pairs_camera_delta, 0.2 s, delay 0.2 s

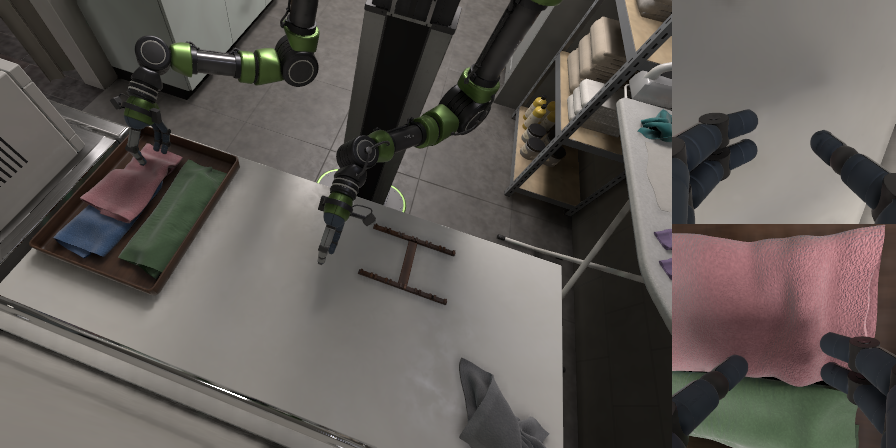R -484 -186 858, -19 71 68, 27 -63 73, 50, tips 0 -34 145, 12 33 147, -12 33 146. L -26 66 766, -26 85 45, -21 40 -89, 37, tips 0 28 145, 12 -26 146, -12 -26 146. Base. Camera 1628, 9 -48 -87

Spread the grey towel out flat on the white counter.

R: position x=+0 y=+1 z=+0 grip=-1 thumb thumb_x=+0 thumb_y=+0 thumb_z=+0 index index_x=+0 index_y=-1 index_z=+0 middle middle_x=+0 middle_y=+0 middle_z=+0 | L: position x=-1 y=+0 z=+0 grip=+1 thumb thumb_x=+0 thumb_y=+0 thumb_z=+0 index index_x=+0 index_y=+0 index_z=+0 middle middle_x=+0 middle_y=+0 middle_z=+0 | base forward=+0 left=+4 turn_left=+0.0
